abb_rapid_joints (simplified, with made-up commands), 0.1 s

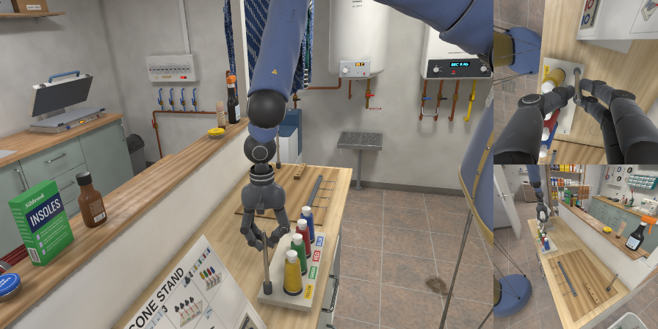R joints 122 -5 -143 113 -30 12 -171, 626 73 1055, -1 0 -100, 99 16 -1, 0, tips 0 -12 176, 15 15 178, -15 6 176. Torso joints 891. Base. Camera 376 784 1600, 35 -85 -39, -94 -35 -7
MoveAbsJ [122.0,-4.5,-142.7,113.0,-29.6,12.5,-170.9], v10, fine, tool0;
g_MoveTo 0.0;
Set_thumb [0.0,-11.6,176.1];
Set_index [15.2,15.2,177.9];
Set_middle [-15.2,5.9,176.0];
Set_torso [890.9];
Set_base [0.0,0.0,0.0];

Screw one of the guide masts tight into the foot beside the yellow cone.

MoveAbsJ [119.4,-1.4,-138.6,113.0,-35.5,11.2,-157.8], v200, fine, tool0;
g_MoveTo 0.2;
Set_thumb [0.0,-1.5,171.5];
Set_index [15.2,6.8,174.8];
Set_middle [-15.2,1.5,174.3];
